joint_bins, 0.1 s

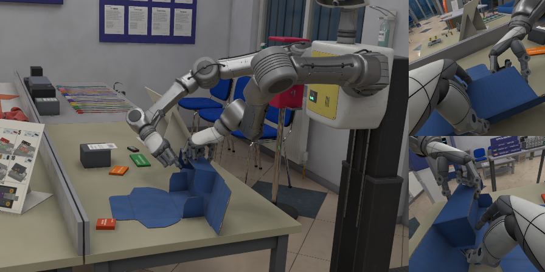R joints 76 33 -124 45 2 80 104, 602 -124 113, -70 13 -70, 18 98 0, 27, tips 14 21 134, 16 81 135, 7 47 80, -11 44 71. L joints 89 39 -117 122 17 -58 145, 562 -23 153, 1 -34 -94, -100 -2 -1, 40, tips 12 -11 134, 17 -86 135, 7 -48 67, -11 -47 60. Torso joints 793. Base. Camera 984 1581 667, -26 -93 -25, -97 25 5

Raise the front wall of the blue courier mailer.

127 122 126 110 132 138 130 65 128 128 128 128 128 128 128 128 128 128 128 128 130 128 127 126 132 132 127 62 128 128 128 128 128 128 128 128 128 128 128 128 128 128 128 128
